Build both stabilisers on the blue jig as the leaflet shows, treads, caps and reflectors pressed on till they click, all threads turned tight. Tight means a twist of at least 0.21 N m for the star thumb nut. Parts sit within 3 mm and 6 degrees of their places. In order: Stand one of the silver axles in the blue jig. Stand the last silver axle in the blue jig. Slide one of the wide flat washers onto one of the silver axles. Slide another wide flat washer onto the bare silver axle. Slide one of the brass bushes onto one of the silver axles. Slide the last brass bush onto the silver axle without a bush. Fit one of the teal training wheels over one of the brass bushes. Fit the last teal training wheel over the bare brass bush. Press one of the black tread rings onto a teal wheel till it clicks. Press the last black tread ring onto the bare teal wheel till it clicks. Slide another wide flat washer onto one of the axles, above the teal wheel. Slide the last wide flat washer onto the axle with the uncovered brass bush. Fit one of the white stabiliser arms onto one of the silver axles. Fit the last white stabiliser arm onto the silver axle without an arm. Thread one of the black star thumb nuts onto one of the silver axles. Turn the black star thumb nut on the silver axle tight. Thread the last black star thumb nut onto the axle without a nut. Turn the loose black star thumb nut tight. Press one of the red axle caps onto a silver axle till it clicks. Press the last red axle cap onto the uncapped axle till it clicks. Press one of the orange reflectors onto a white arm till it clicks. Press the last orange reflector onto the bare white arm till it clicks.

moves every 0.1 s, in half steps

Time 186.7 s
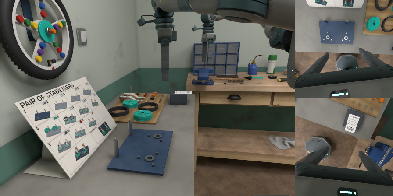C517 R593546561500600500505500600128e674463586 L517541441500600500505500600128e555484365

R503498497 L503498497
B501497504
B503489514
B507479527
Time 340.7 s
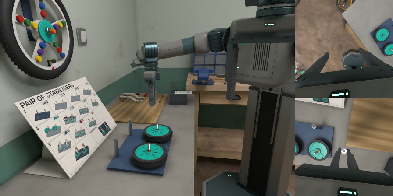C517 R504585481501600501523499597023e500529569 L561541351500600500429500570128e640490323

R491492340e455508335
R491492340
R491490340
R491492340
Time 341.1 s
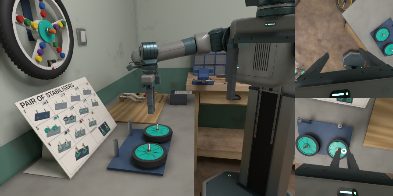C517 R503584457501600501523499597023e494530540 L562541351500600500429500570128e640489323

R489492342
R488494341
R488496341
R488502343
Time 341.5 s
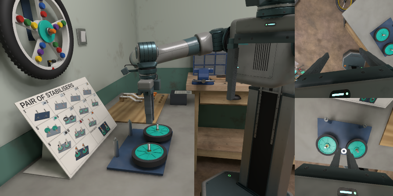C517 R500583426501600501523499597023e494529513 L562541351500600500429500570128e640489323

R489516360
R490532383
R493542424e526510429
R494544462
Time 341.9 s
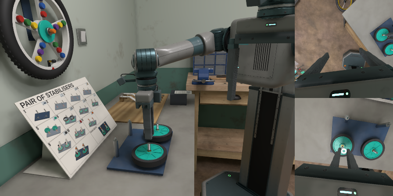C517 R499589407501600501523499597023e500530492 L562541350500600500429500570128e640489323

R497530489
hold
hold
hold
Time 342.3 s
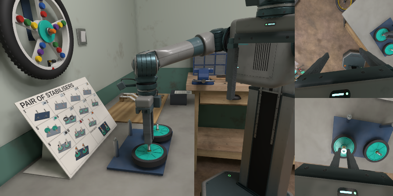C517 R499592406500600500523500597023e501531491 L562541351500600500429500570128e640489323

hold
hold
R499498504
R497498506
R499498507
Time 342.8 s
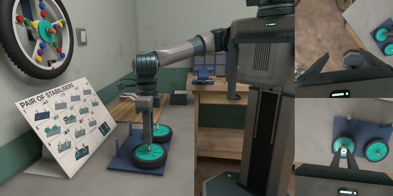C517 R499592406500600500523500597023e501531491 L562541350500600500429500570128e641490323

hold
hold
hold
R500500503
R499504501
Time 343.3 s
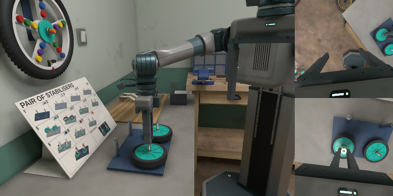C517 R498592406500600500523500597023e500531492 L562541351500600500429500570128e641490323

R500508500
R501510501
R501510501
R500510503
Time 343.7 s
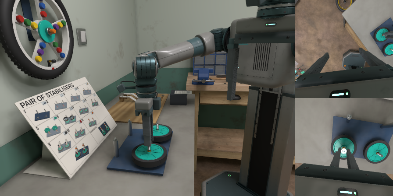C517 R498594406500600500523500597023e501532491 L562541350500600500429500570128e640490323

R500510503
R500510503
R500510503
R501510501
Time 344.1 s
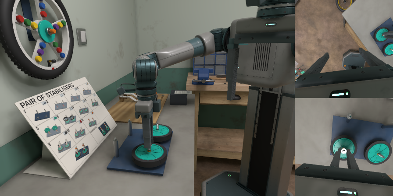C517 R498596406500600500523500597023e501533491 L562541351500600500429500570128e641489323

R501512501
R501512501
R502512504
R502510504
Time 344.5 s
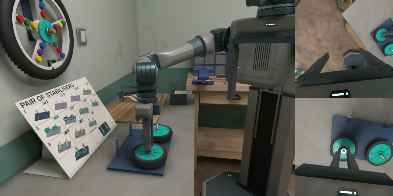C517 R498598406500600500523500597023e501535491 L562541350500600500429500570128e641489323

R500510503
R500510503
R500512503
R500512503
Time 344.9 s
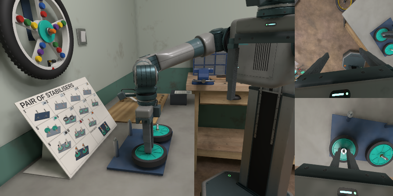C517 R498601406500600500523500597023e502536492 L562541351500600500429500570128e641489323

R500510503
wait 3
R501500501
R501498501
hold
R500498503500500500510
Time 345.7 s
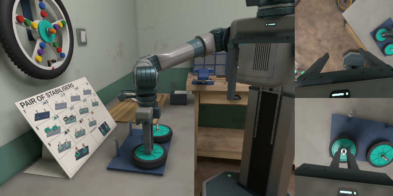C517 R498601406500600500523500597023e502537491 L562541351500600500429500570128e640490323

hold
hold
R503496503
R503492503
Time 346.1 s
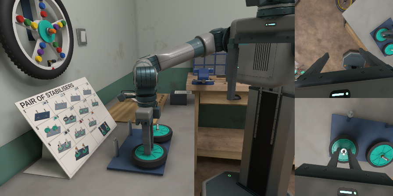C517 R498601406500600500523500597033e502537491 L562541351500600500429500570128e640490323

R503472503
R500448508
R502424534
R505414566e472460558
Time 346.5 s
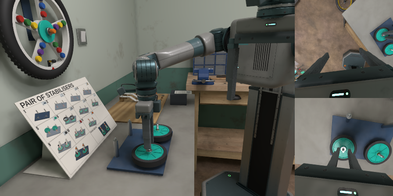C517 R498595408500600500523500597033e501533493 L562541350500600500429500570128e641489323

R508430607e465472595
R510454638500500500505e465486625
R511478658e472500642
R511490664e481506650
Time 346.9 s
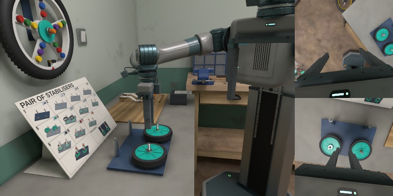C517 R500585428499600499523501597038e495530513 L562541351500600500429500570128e640490323

R514494666e489502655
R514496666
R514496666
R514498666
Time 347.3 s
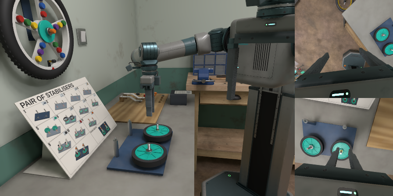C517 R501584452499600499523501597038e494530540 L562541351500600500429500570128e641490323

R514500666
R514502666
R515502665
R515502665
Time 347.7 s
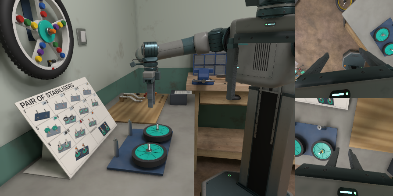C517 R504584484499600499523501597038e500528568 L562541351500600500429500570128e640490323

R515504665
R514504664
R517506663
R518508662
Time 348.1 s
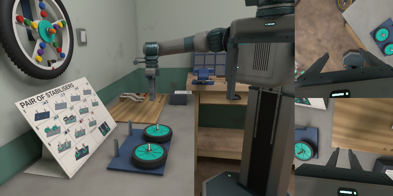C517 R505585508499600499523501597038e516522596 L562541351500600500429500570128e640490323

R519508660
R522508660
R525506660
R531504660e649424594
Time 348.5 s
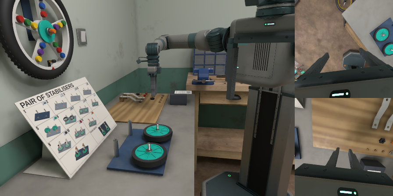C517 R509587539500600500523501597038e539511619 L561541351500600500429500570128e640490323

R532504658e650422576
R535502658e653428563
R539502657e648430548
R543502658e646434535
